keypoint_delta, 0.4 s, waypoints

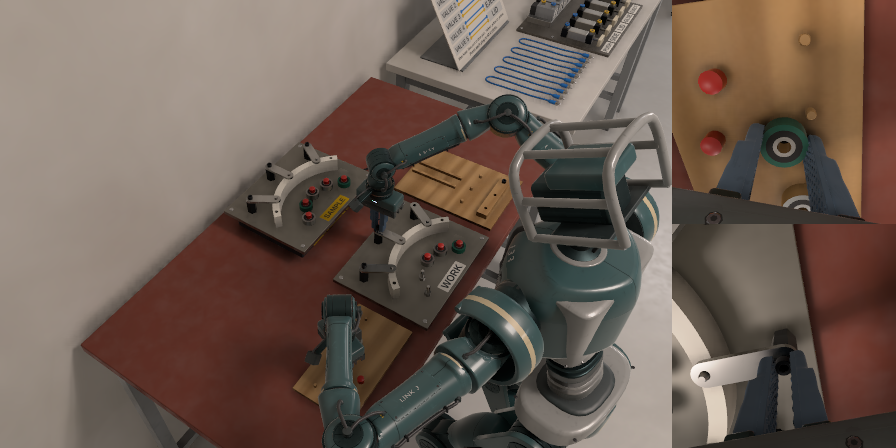R 72 1174 1074, 0 100 0, -84 0 55, 12. L -27 1224 702, 0 100 0, -58 0 82, 33. Base. Camera 1239, -2 74 68, 100 3 0

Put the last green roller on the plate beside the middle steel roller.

R501502500483500501517500500 L500500500519500474481500528 B500500500
